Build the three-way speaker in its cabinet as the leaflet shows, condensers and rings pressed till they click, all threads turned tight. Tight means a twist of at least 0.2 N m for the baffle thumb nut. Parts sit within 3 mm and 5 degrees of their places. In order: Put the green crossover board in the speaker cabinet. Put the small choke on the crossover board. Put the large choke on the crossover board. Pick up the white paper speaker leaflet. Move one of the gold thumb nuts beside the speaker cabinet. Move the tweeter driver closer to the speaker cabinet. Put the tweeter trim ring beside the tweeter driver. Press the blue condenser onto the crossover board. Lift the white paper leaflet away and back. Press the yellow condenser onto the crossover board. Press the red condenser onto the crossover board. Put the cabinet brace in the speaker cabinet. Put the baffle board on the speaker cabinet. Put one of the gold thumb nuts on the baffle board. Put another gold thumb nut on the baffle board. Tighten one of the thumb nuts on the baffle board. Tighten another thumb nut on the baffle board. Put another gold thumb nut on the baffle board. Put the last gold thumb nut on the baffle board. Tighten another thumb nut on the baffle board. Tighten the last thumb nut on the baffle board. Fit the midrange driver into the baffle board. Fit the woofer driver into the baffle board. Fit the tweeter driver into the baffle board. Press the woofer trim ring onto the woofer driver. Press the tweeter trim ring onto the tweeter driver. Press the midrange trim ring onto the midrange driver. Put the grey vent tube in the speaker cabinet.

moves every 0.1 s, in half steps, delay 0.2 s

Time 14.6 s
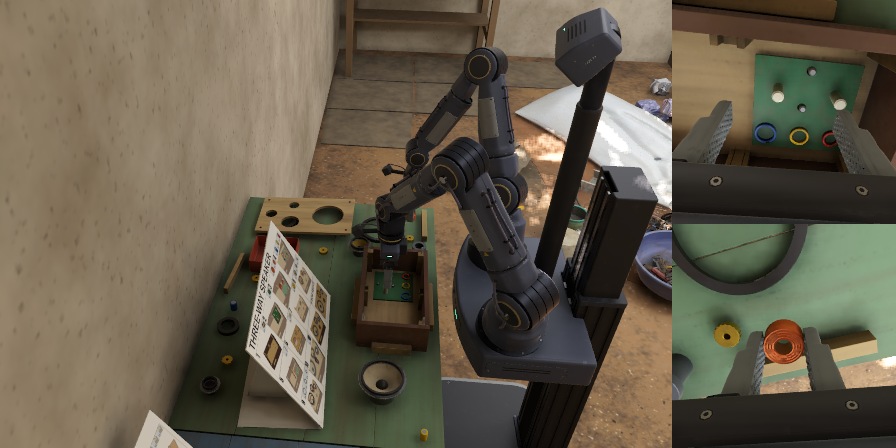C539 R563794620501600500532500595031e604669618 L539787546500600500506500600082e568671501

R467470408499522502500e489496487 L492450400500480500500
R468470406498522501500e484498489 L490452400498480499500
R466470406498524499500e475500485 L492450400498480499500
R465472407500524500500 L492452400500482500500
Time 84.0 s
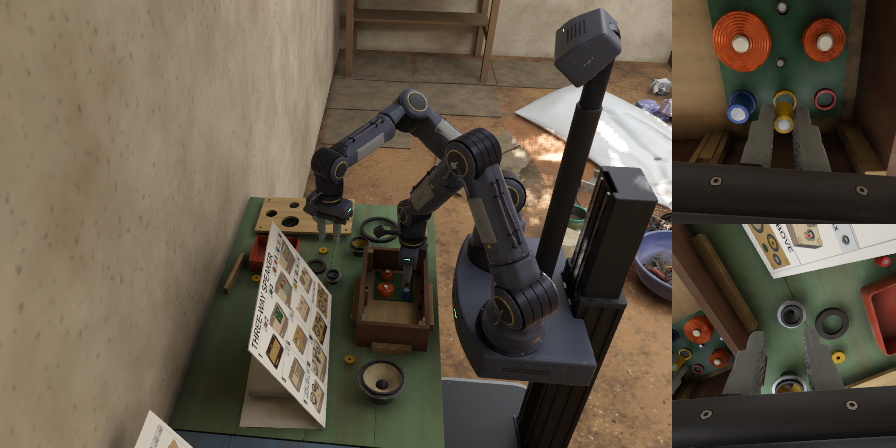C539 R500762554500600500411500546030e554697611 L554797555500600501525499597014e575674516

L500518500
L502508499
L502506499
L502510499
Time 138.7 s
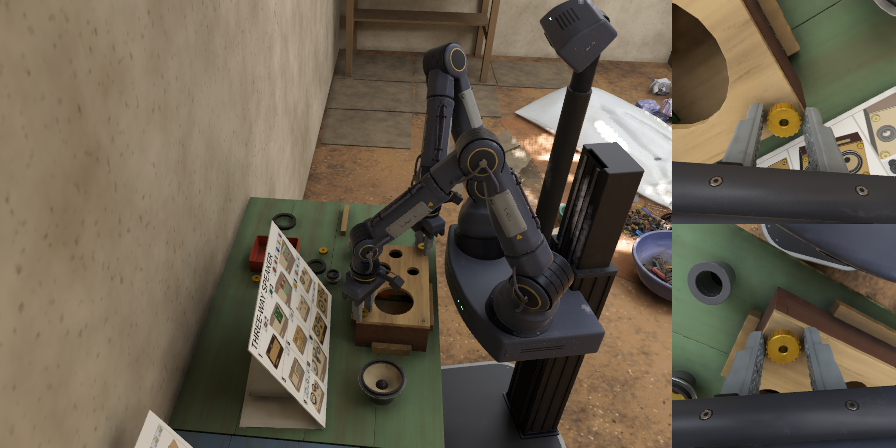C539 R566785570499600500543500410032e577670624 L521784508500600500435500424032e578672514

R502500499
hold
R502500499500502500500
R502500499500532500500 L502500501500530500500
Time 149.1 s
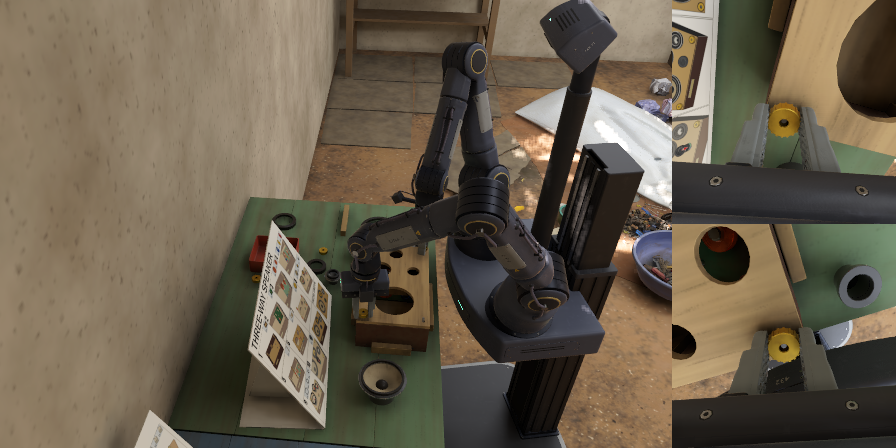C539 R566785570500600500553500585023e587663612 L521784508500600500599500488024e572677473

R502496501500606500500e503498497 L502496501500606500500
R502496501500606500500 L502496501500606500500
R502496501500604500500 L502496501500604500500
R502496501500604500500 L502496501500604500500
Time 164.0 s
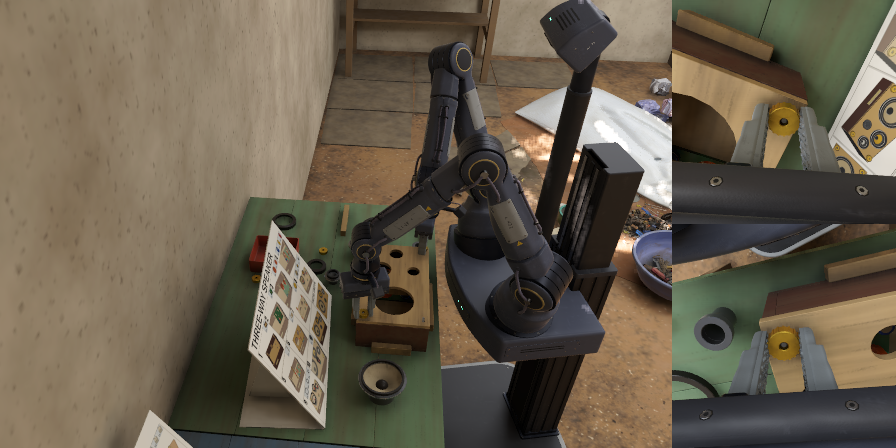C539 R566785571500600500457500410024e581667620 L521784508500600500400500501024e577671502

R502498499500612500500 L502500501500608500500
R502498499499612502500 L502500501501608498500
R502498499499608502500 L502500501501608498500
R502498499498610499500 L502500501501610498500
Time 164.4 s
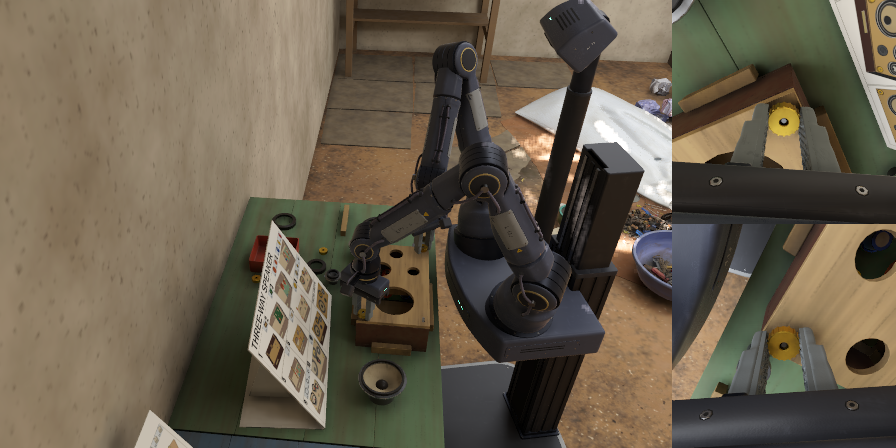C539 R566785571500600500404500471024e583666618 L521784508500600499432500574024e576671493

R501498498498612499500 L502498501500610500500
R501498498500612500500 L502498501500610500500
R501498498500610500500e505498497 L502498501500608500500
R501498498498610501500 L502498501500608500500
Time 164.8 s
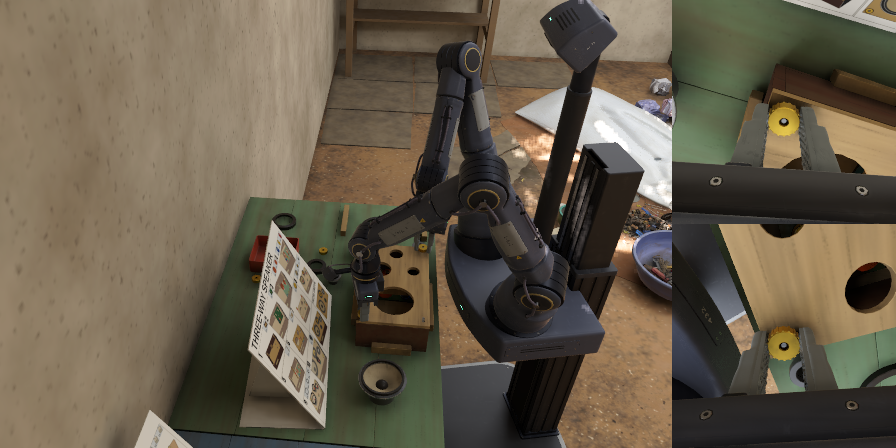C539 R566785571500600500414500550024e585665615 L521784508500600500508500600024e574673485

R501498498498610501500 L502498501500608500500
R500498500500608500500 L502498501500608500500
R500498500500608500500 L502498501501608498500
R500498500500610500500 L502498501501608498500
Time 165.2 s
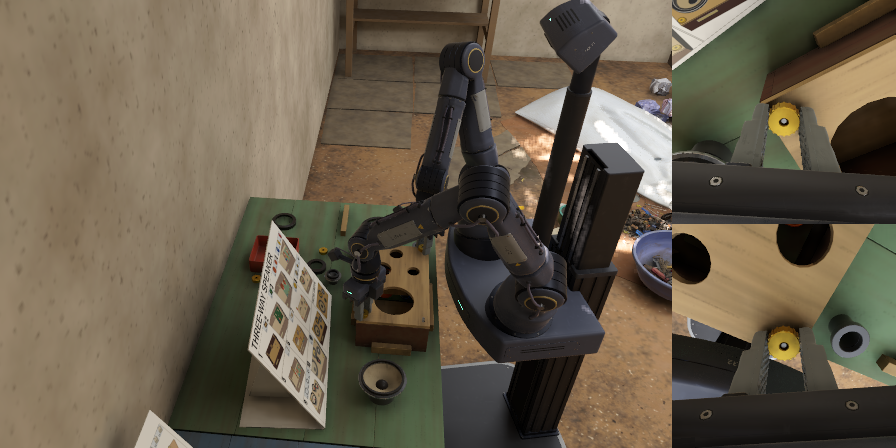C539 R566785571500600500479500598024e586664614 L521784508500600500579500562024e573675478

R502498501498612499500 L502498499500608500500
R502498501498610501500 L502498499500608500500
R502498501499598502500 L502498501500598500500
R502498499500558500500 L502500501500556500500
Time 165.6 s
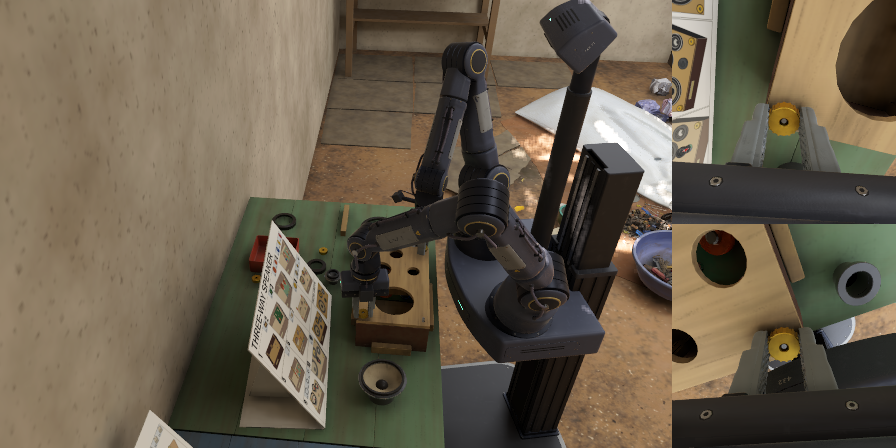C539 R566785571500600500557500582024e588663612 L521784508500600500599500486024e572678472

R502498499500522500500
hold
hold
R502498501500530500500 L502500501500532500500
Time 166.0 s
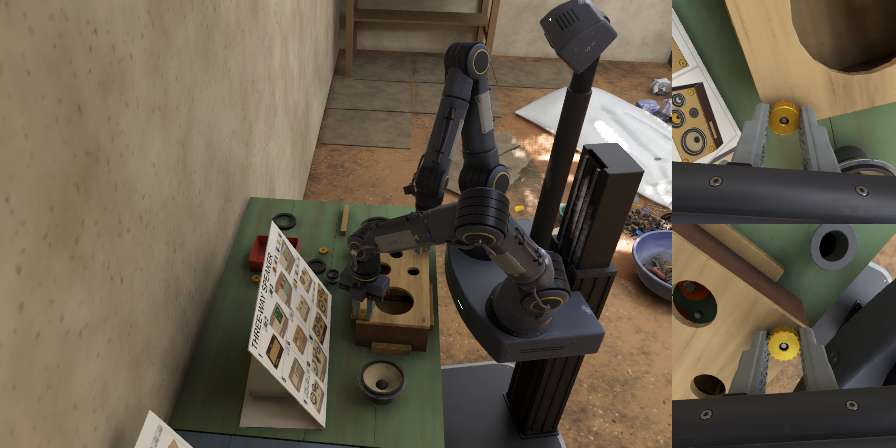C539 R566785570500600500582500557024e588663611 L521784508500600500589500454024e571679470

R502498501500558500500 L502500501500560500500
R502498501500570500500 L502500501500572500500
R502498501498566499500 L502500501500566500500
R502498501500542500500 L502498501500540500500
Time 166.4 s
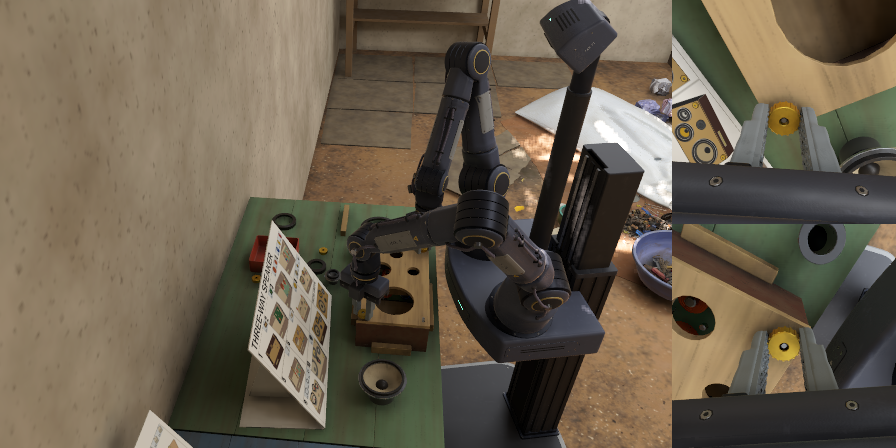C539 R566785570500600500594500533024e589663610 L521784508500600500572500431024e571681468

R502498501500516500500
hold
hold
R502498501499500502513 L502498501500502500513
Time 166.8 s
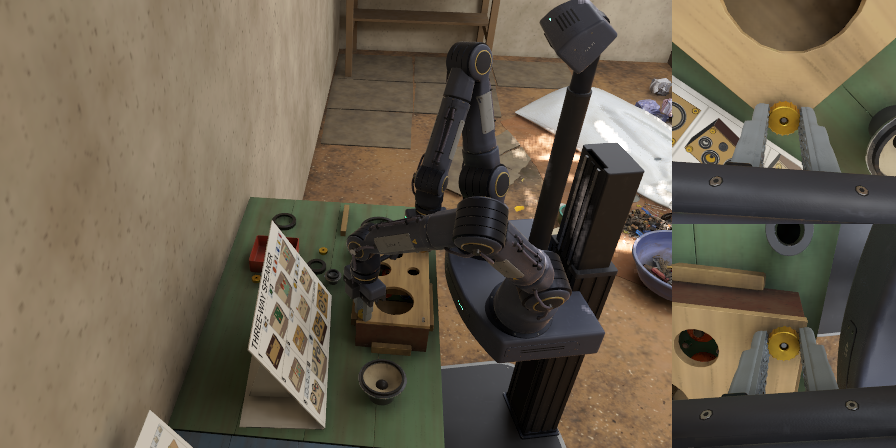C539 R566785570500600500600500508024e589663610 L521784508500600500554500416024e570681467

hold
hold
hold
hold
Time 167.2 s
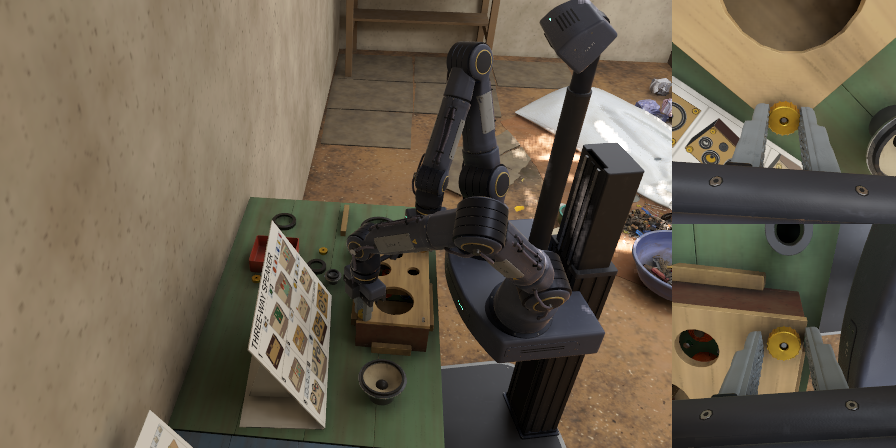C539 R566785570500600500600501508037e590663610 L521784508500600500553500416029e570681467

hold
R499488504500492500500 L501484504500498500500
R494466513500480500500 L499454510500494500500
R491456526500460500500 L492448535500476500500
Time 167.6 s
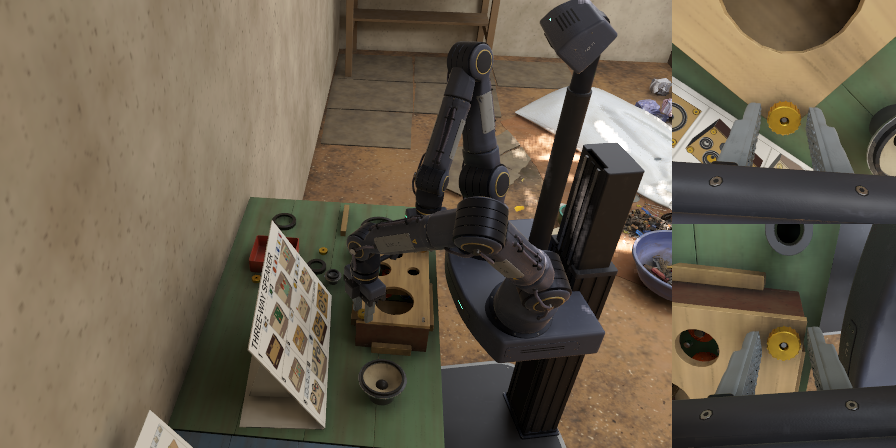C539 R566784571500600500599500510037e591663611 L521783509500600500554500416037e571681467

R487462540500440500500 L482470572500448500500
R478472548502430501500 L473500596500430500500
R477476552502426501500 L471516604500424500500
R479478552502426501500 L474522603499424502500
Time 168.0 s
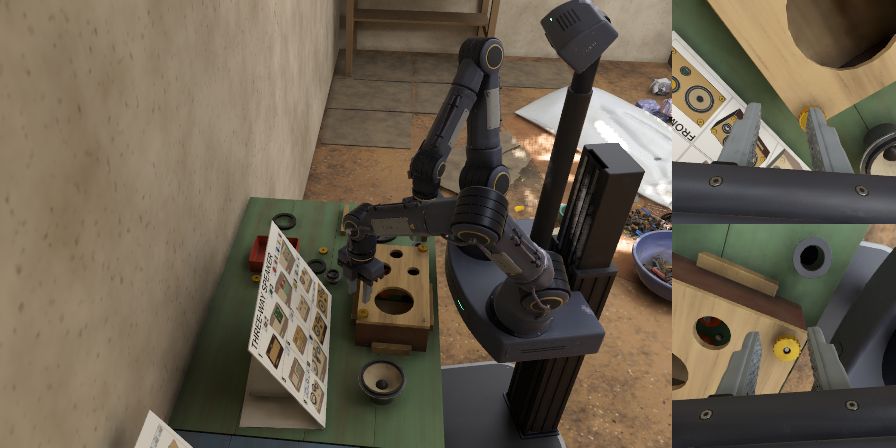C539 R562776579499600499587501549037e601664622 L517777522500600500579500439037e567680476

R479478552500424500500 L474522603499424502500
R477480552500424500500 L474522601502424501500
R478482550502426501500 L473524598502424501500
R480480550502424501500 L472524600499424502500
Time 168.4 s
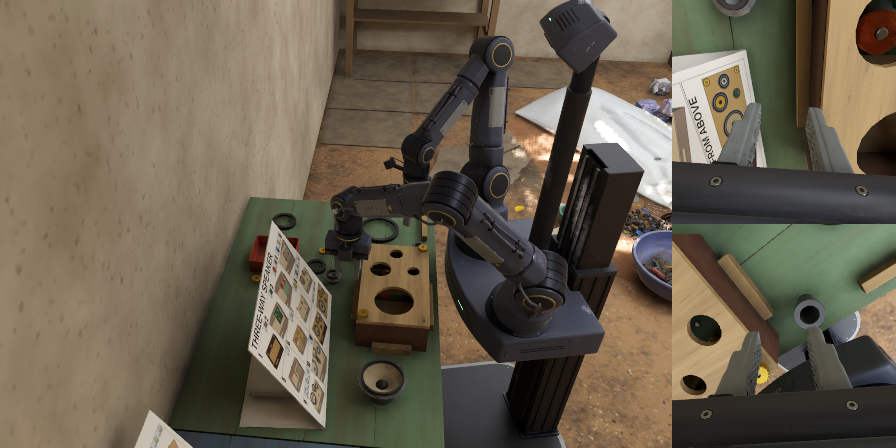C539 R557771590500600499548501588037e608665626 L511782545500600500600499492037e559685496

R478478550502424501500 L472524600499424502500
R477480552502424501500 L474524603501422502500
R477480552502424501500 L472524600501422502500
R480480550502424501500 L472524600502424501500
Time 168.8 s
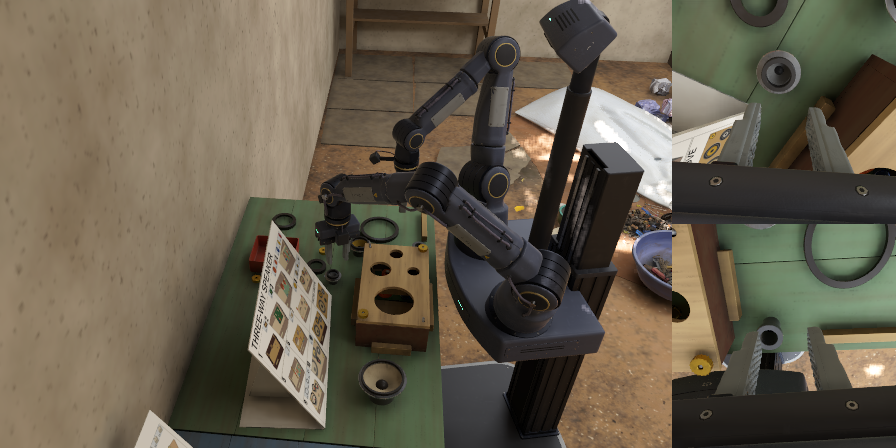C539 R552767602500600499493501600037e612666628 L504787567500600500588500547037e554695517

R480480550502426501500 L472524602502424501500
R484484537502444501500 L474522593499430502500
R494492515502474501500 L477516575499442502500
L486510550502458501500
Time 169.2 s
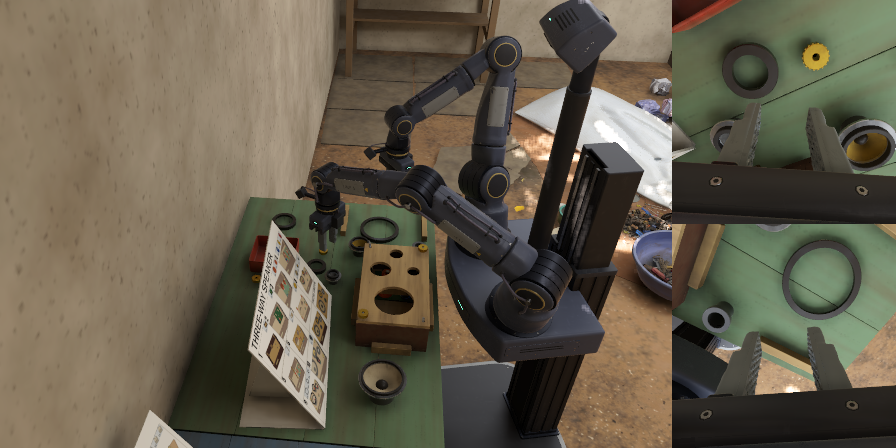C539 R547763612500600499446501584037e614666628 L498793589500600499550501587037e553713538

L494504523
R503498497500500500500 L499498504501496502500
hold
hold
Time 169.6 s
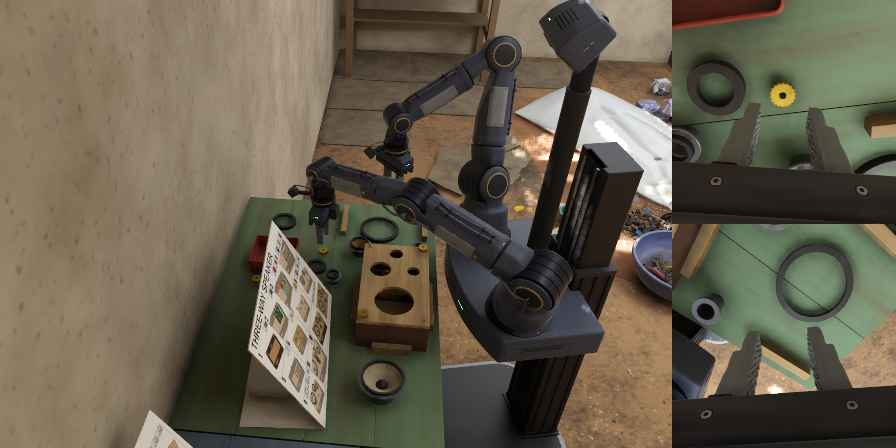C539 R547763612500600500443500582037e614666628 L496795596500600500532500595037e554723544

L501522496
L501546496
L501556496
L501548498
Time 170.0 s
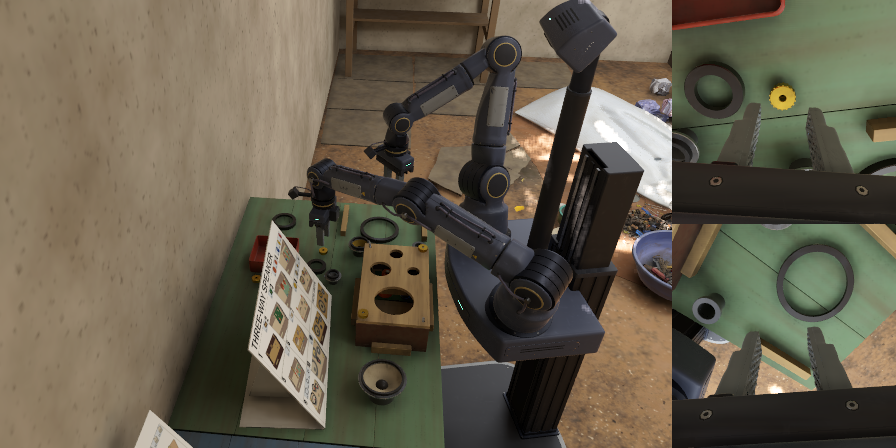C539 R547763612500600500443500582037e614666628 L496799596500600500533500595037e553725544

L502534499
L502522499
hold
L501500496
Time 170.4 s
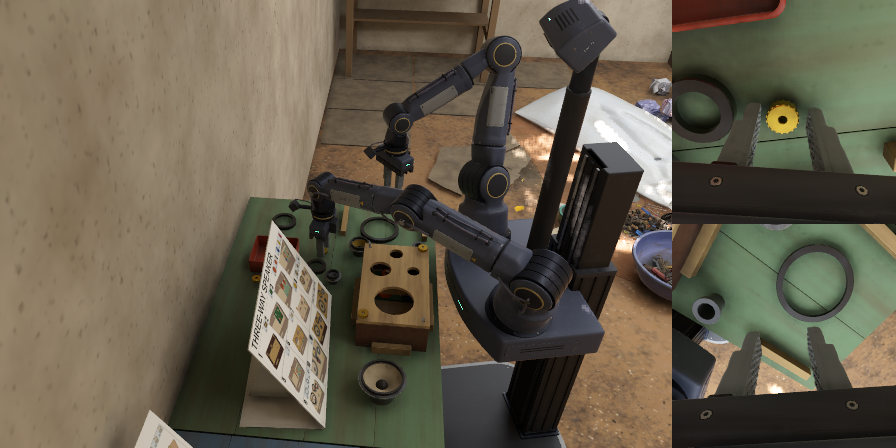C539 R547763612500600500443500582037e614666628 L496808596500600500533500595037e552729545

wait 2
L502498499
hold
L502498499502500501463
hold
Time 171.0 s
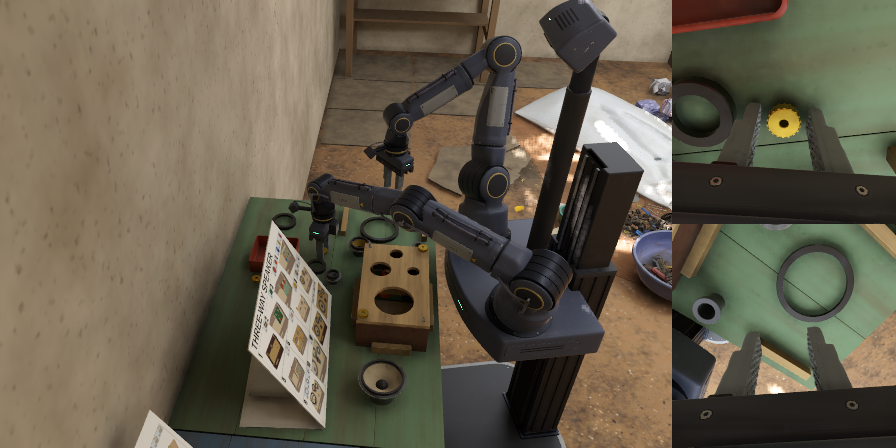C539 R547763612500600500443500582037e614666628 L496808596500600500533500595037e552729545

hold
hold
hold
hold
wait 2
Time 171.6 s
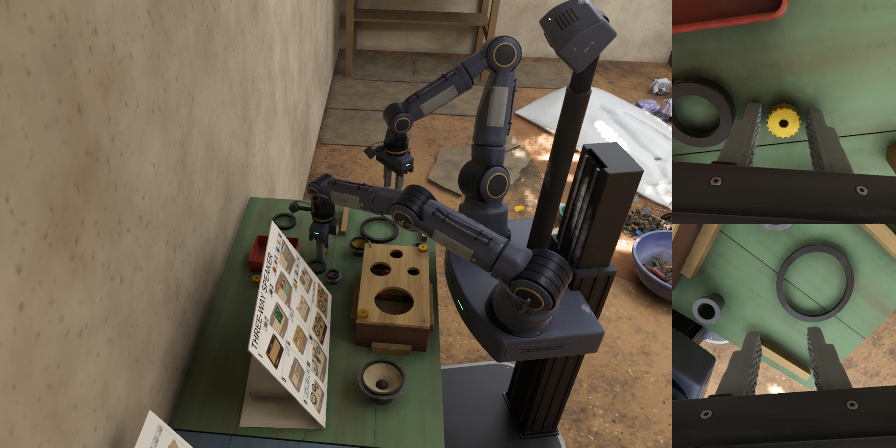C539 R547763612500600500443500582037e614666628 L496808596500600500533500595036e552729544

hold
hold
L502482499
L502452499
